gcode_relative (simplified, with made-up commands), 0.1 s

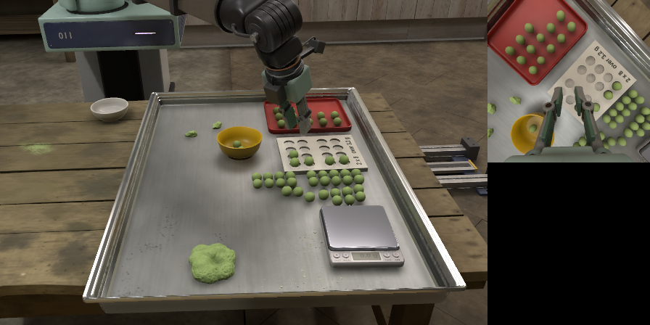R 550 475 62, -26 25 -93, 70 72 0, 22. Camera 1375 340 494, -85 3 -53, 4 100 -2

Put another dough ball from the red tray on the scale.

G91 G1 X-22.5 Y5.3 Z0.3 A0.0 B0.0 C-0.3 S21.9
